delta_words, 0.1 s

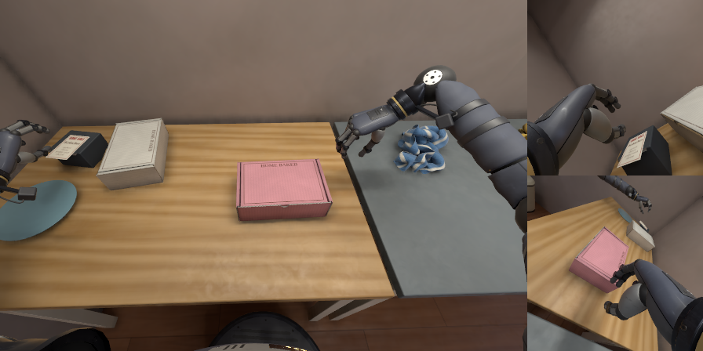R 249 408 424, -9 100 0, -99 -9 -6, 37, tips 15 21 124, 24 73 125, 6 73 125, -10 40 66, -21 39 60. L -606 382 447, -8 51 86, -4 86 -51, 33, tips 15 -23 124, 24 -70 125, 7 -71 126, -10 -40 66, -21 -39 59. Base. Head 3 50. Camera 560, 0 77 64, 100 0 0

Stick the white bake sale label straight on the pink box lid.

R right 0 tipaway 0 close 1t500500500r500500500l501499499 L left 18 up 5 near 17 cw 1 open 1t500500500m500500500r500500500l500500500 B500500500
